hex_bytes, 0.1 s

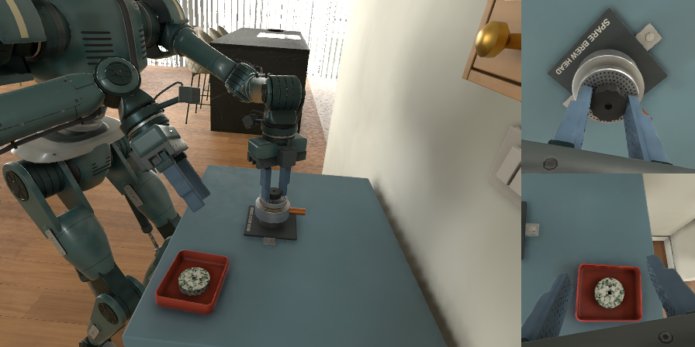R -81 273 435, 60 76 -25, 4 -35 -94, 72. L 50 349 592, 1 100 0, 87 -1 49, 31. Base. Camera 431, 3 46 89, 100 -6 0

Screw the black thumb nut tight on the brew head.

80080080080080080058E8008008008067FCADDC21800800800
